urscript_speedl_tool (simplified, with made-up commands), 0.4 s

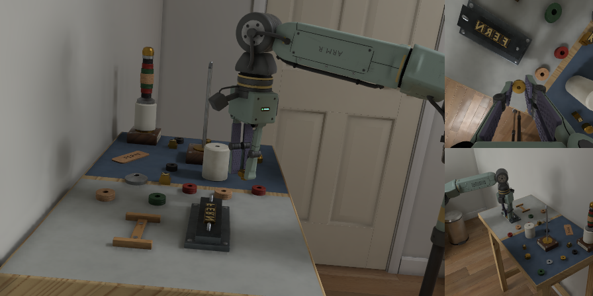R 69 272 806, 0 100 0, -48 0 88, 23. Base. Camera 1219, 3 28 96, 100 -9 0

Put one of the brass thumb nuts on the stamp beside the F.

speedl(in_tool([0.062, 0.001, 0.000, 0.00, -0.01, -1.87]), a=5)
rq_move(221)
set_base([0.000, 0.000, 0.000])
